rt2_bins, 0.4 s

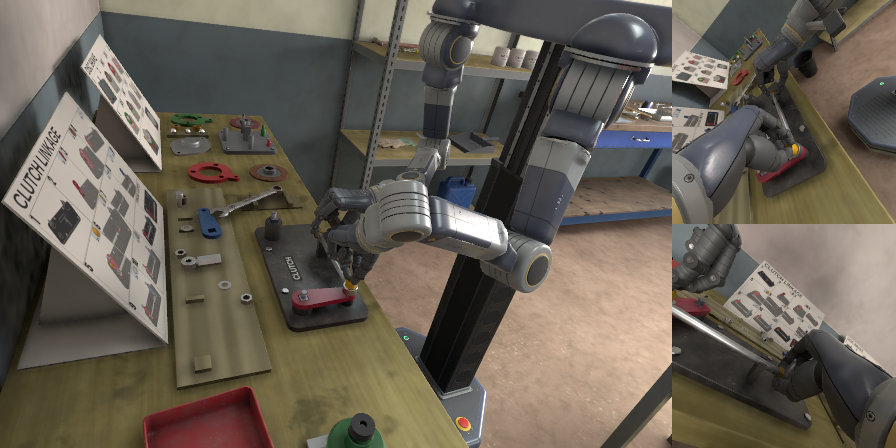R 432 -3 44, 63 -1 -78, 78 -3 63, 6, tips 16 30 124, 16 58 124, 7 44 65, -10 41 58, -21 40 52. L 434 184 71, 1 -2 -100, 2 100 -2, 0, tips 15 -40 123, 25 -55 125, 6 -54 122, -10 -42 59, -21 -41 54. Base. Camera 743 694 527, -38 -77 -51, -92 36 15

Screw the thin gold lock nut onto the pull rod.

0 130 128 128 132 220 131 255 128 128 128 128 128 128 128 129 127 128 128 128 128 128 128 128 128 128 128 128 128 254 128 128 128 128 128 128 128 128 128 128 128 128 128 128 128 128 128 128
